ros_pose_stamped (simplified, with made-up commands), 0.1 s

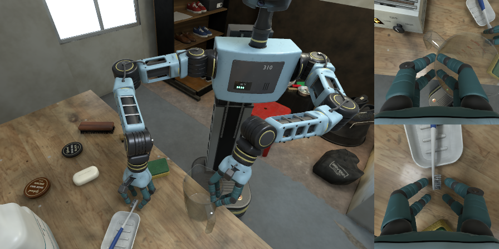R 521 -420 935, 28 -8 -96, -28 -96 0, 29, tips 19 -23 131, 19 22 131, -19 19 131, -19 -20 131. L 560 -164 1037, 38 -37 -85, -61 -79 7, 0, tips 18 7 131, 19 -7 131, -19 -7 131, -19 8 131. Camera 841 -262 1577, -73 0 -68, -3 100 3
right_pose: {position: {x: 0.5212, y: -0.4201, z: 0.9350}, orientation: {x: 0.979, y: -0.139, z: 0.147, w: 0.022}}
right_gripper: {position: 0.0289}
right_thumb: {thumb_x: 0.0186, thumb_y: -0.0227, thumb_z: 0.1308}
right_index: {index_x: 0.0186, index_y: 0.0224, index_z: 0.1311}
right_middle: {middle_x: -0.0186, middle_y: 0.0195, middle_z: 0.1306}
right_ring: {ring_x: -0.0186, ring_y: -0.0196, ring_z: 0.1307}
left_pose: {position: {x: 0.5600, y: -0.1641, z: 1.0368}, orientation: {x: 0.913, y: -0.299, z: 0.249, w: 0.122}}
left_gripper: {position: 0.0000}
left_thumb: {thumb_x: 0.0184, thumb_y: 0.0072, thumb_z: 0.1305}
left_index: {index_x: 0.0186, index_y: -0.0073, index_z: 0.1308}
left_middle: {middle_x: -0.0186, middle_y: -0.0070, middle_z: 0.1307}
left_ring: {ring_x: -0.0186, ring_y: 0.0077, ring_z: 0.1309}

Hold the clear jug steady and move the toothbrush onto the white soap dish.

right_pose: {position: {x: 0.5200, y: -0.4199, z: 0.9420}, orientation: {x: 0.979, y: -0.139, z: 0.147, w: 0.022}}
right_gripper: {position: 0.0279}
right_thumb: {thumb_x: 0.0186, thumb_y: -0.0218, thumb_z: 0.1313}
right_index: {index_x: 0.0186, index_y: 0.0220, index_z: 0.1316}
right_middle: {middle_x: -0.0186, middle_y: 0.0210, middle_z: 0.1306}
right_ring: {ring_x: -0.0186, ring_y: -0.0211, ring_z: 0.1307}
left_pose: {position: {x: 0.5599, y: -0.1641, z: 1.0370}, orientation: {x: 0.913, y: -0.298, z: 0.249, w: 0.122}}
left_thumb: {thumb_x: 0.0184, thumb_y: 0.0057, thumb_z: 0.1295}
left_index: {index_x: 0.0186, index_y: -0.0038, index_z: 0.1293}
left_middle: {middle_x: -0.0186, middle_y: -0.0045, middle_z: 0.1292}
left_ring: {ring_x: -0.0186, ring_y: 0.0037, ring_z: 0.1294}
